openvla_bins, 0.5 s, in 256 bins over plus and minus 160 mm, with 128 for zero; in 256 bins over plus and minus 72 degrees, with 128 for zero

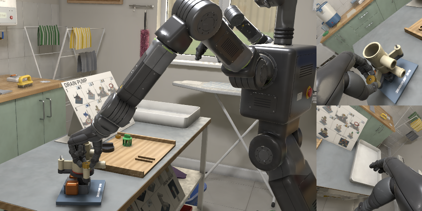R 229 -215 1675, -4 97 23, -79 -17 59, 96, tips 15 -12 123, 21 106 124, 4 106 125, -13 107 122, -28 104 102. L -207 164 1048, -9 93 35, 89 23 -39, 15, tips 18 -30 123, 23 -60 125, 5 -60 126, -10 -43 56, -22 -42 51. Base. Camera 539, 4 -97 -23

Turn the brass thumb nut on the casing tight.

128 128 128 128 128 128 255 128 128 128 128 128 128 128 128 128 128 128 128 128 128 128 128 128 128 129 117 124 55 132 150 135 129 116 132 128 115 134 128 128 128 128 128 128 128 128 128
